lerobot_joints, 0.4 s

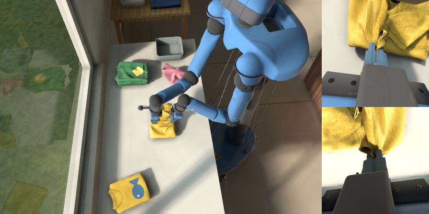R joints -33 31 79 -5 -105 -139, 549 67 109, 12 -2 -99, 16 99 0, 5. L joints -22 -4 125 -4 -103 12, 432 87 107, 32 -5 -95, -16 -99 0, 4. Torso joints 668. Base. Camera 643 1030 1676, -9 -56 -83, -97 22 -5
{"right_j1.pos": -33.0, "right_j2.pos": 30.6, "right_j3.pos": 79.2, "right_j4.pos": -4.8, "right_j5.pos": -104.8, "right_j6.pos": -139.0, "right_grip.pos": 6, "left_j1.pos": -22.5, "left_j2.pos": -3.9, "left_j3.pos": 124.9, "left_j4.pos": -4.2, "left_j5.pos": -102.7, "left_j6.pos": 11.8, "left_grip.pos": 4, "t1.pos": 667.7, "forward.pos": 0.0, "left.pos": 0.0, "turn_left.pos": 0.0}

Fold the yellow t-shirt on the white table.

{"right_j1.pos": -33.1, "right_j2.pos": 30.8, "right_j3.pos": 78.7, "right_j4.pos": -4.9, "right_j5.pos": -104.6, "right_j6.pos": -138.9, "right_grip.pos": 4, "left_j1.pos": -22.1, "left_j2.pos": -3.9, "left_j3.pos": 124.9, "left_j4.pos": -4.0, "left_j5.pos": -102.6, "left_j6.pos": 11.5, "left_grip.pos": 0, "t1.pos": 667.7, "forward.pos": -13.8, "left.pos": -89.3, "turn_left.pos": 0.1}
